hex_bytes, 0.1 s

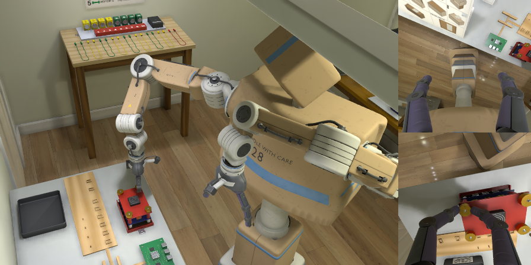R -178 1181 1128, 0 100 0, 19 0 -98, 19, tips 0 -17 146, 0 18 146. L 120 862 752, 0 100 0, -75 0 67, 126, tips 0 75 146, 0 -74 147. Base. Camera 2095, 3 62 78, 100 -5 0

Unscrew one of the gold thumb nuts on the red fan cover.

8007FB7FD8027FE562F80800800800800800800800800800800800800000800800800800800800800800800
